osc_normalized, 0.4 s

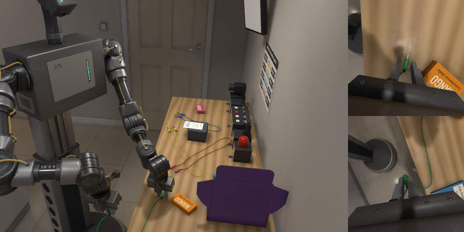R 491 -181 125, -7 30 -95, 95 30 3, 11. L 529 92 14, -8 23 -97, 95 31 0, 26. Base. Camera 1117 -691 962, -49 72 -48, 82 57 2

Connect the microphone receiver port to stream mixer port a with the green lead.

[0.000, 0.001, 0.007, 0.009, 0.005, -0.021, 1.00, 0.004, -0.005, 0.022, 0.000, 0.000, 0.000, 1.00, 0.000, 0.000, 0.000]
